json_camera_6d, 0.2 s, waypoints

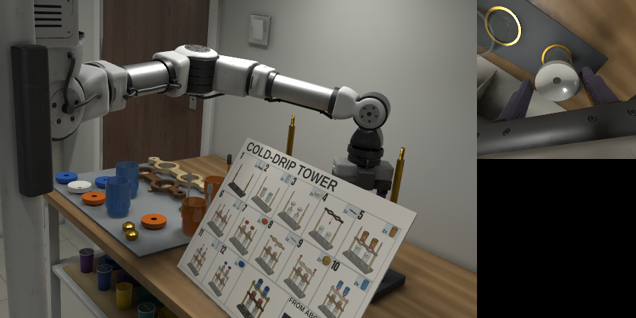R 237 120 1079, -8 95 30, 100 8 -1, 75. Base. Camera 548, 8 -95 -30
{"arm": {"position": [0.237, 0.120, 1.079], "rotation": [0.035, -0.294, 0.955, 0.996, 0.084, -0.010], "gripper": 0.075}, "base": [0.000, 0.000, 0.000]}

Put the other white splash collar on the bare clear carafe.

{"arm": {"position": [0.239, 0.029, 1.057], "rotation": [0.026, -0.306, 0.952, 0.997, 0.082, 0.000], "gripper": 0.075}, "base": [0.000, 0.000, 0.000]}
